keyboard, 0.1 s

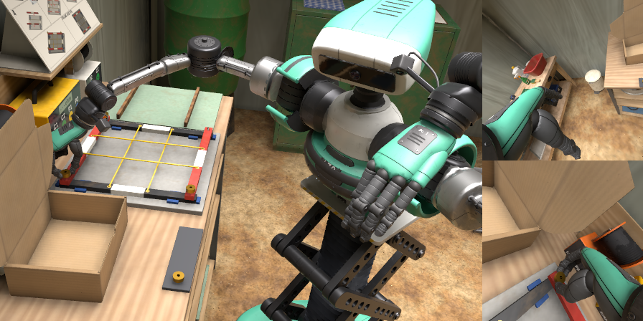R -380 781 1074, 0 100 1, -90 1 -43, 15, tips 14 33 124, 24 64 125, 6 62 124, -10 40 59, -21 40 53. L 234 433 559, 0 100 0, 80 0 59, 96, tips 15 12 123, 21 -106 124, 4 -106 125, -13 -107 122, -28 -104 102. Base. Camera 1701, 5 55 83, 100 -9 0

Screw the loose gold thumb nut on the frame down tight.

R> s1 e11 x15 thumb -1 -2 2 index 0 1 1 middle 0 1 1
